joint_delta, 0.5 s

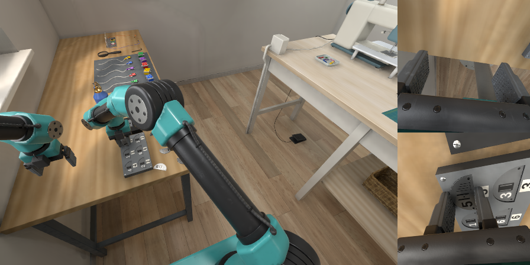R joints -28 68 71 -18 57 42, 686 99 32, -9 0 -100, -1 -100 0, 31. L joints -1 26 117 -31 42 25, 548 307 150, 0 0 -100, 0 -100 0, 94. Camera 44 -29 700, 63 -24 -74, -36 -93 0

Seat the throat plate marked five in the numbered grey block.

R501501498500500499511
